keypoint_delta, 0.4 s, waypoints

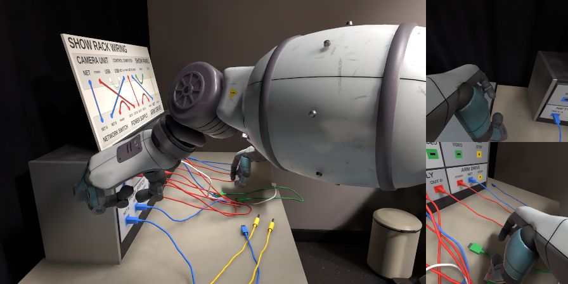R 76 428 994, -36 93 -8, -18 1 98, 19, tips 24 31 133, 25 86 135, 9 54 93. L -156 235 459, -16 88 45, 94 0 34, 21, tips 24 -29 133, 25 -87 135, 8 -54 93. Base. Camera 1275, 0 26 97, 100 1 0

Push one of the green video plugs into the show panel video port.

R497507506477487492476488501t500499501i500500500m500500500 L499500499t500500500m500500500 B500500500
